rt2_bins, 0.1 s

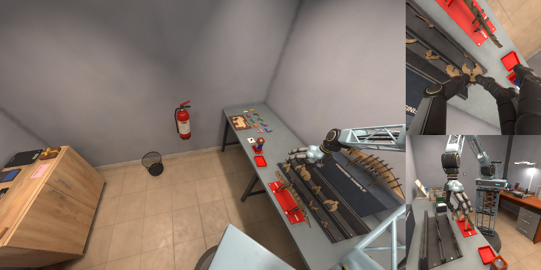R 771 -32 228, 8 9 -99, 4 99 10, 7, tips 0 -18 175, 30 95 176, 0 12 177, -30 94 176. Base. Camera 7 248 979, 59 39 -71, 55 -83 0

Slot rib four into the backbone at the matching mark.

0 112 129 135 127 126 145 255 128 128 128 128 128 128 128 128 128 128 128 128 128 128 128
